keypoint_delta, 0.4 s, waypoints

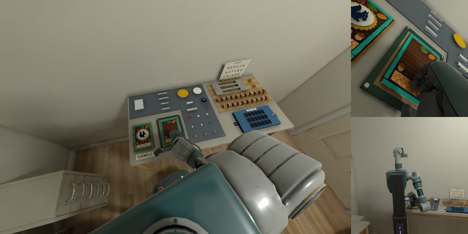R -7 660 201, 1 100 -7, -22 7 97, 17, tips 17 25 106, 17 70 109, 6 44 74, -10 40 66, -22 39 59. Base. Head -28 60. Camera 667, 0 87 49, 100 0 0

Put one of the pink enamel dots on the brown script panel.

R601485523497505516495498525t500500500i500499499m500500500r500500500l500500500 B500500500
